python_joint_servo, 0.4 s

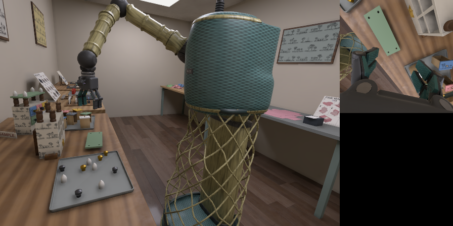R joints 126 28 29 113 -69 -46 17, 676 -193 180, -1 -4 -100, 66 -75 2, 91. Torso joints 804. Base. Camera 719 800 394, -45 -86 -25, -89 45 6
arm.servo_j([2.197, 0.497, 0.514, 1.967, -1.213, -0.798, 0.300])
arm.gripper.move(0.091)
torso.move(0.804)
base.move(0.000, 0.000, 0.000)

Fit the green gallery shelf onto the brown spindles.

arm.servo_j([2.119, 0.455, 0.544, 1.979, -1.306, -0.756, 0.130])
